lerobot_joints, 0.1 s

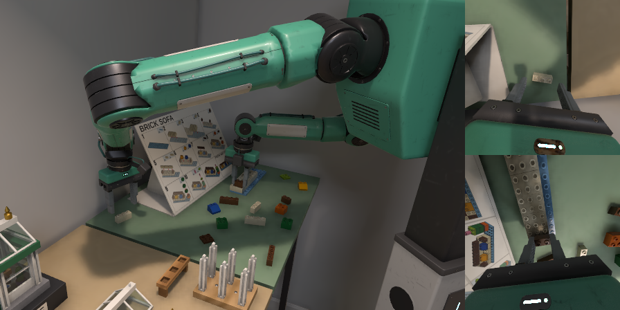R joints 43 -16 -71 59 36 -88 -68, 495 215 46, 0 1 -100, -71 -70 0, 31. L joints 13 78 -44 87 78 -59 35, 426 620 54, 0 -1 -100, -47 88 -1, 66. Torso joints 791. Base. Camera -521 694 608, 85 -37 -38, -37 -93 7
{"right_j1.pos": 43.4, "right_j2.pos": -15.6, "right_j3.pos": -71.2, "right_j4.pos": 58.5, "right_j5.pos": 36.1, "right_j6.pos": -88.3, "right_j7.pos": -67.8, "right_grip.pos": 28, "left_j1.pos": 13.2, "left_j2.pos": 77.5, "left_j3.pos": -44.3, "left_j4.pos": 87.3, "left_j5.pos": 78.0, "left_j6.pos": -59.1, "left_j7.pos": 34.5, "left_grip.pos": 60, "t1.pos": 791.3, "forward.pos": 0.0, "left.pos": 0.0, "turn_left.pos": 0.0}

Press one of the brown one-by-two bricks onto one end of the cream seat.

{"right_j1.pos": 43.0, "right_j2.pos": -16.0, "right_j3.pos": -71.5, "right_j4.pos": 57.0, "right_j5.pos": 35.9, "right_j6.pos": -87.2, "right_j7.pos": -68.2, "right_grip.pos": 19, "left_j1.pos": 13.3, "left_j2.pos": 77.4, "left_j3.pos": -44.3, "left_j4.pos": 87.1, "left_j5.pos": 78.0, "left_j6.pos": -59.2, "left_j7.pos": 34.4, "left_grip.pos": 60, "t1.pos": 791.0, "forward.pos": 0.0, "left.pos": -0.1, "turn_left.pos": 0.0}
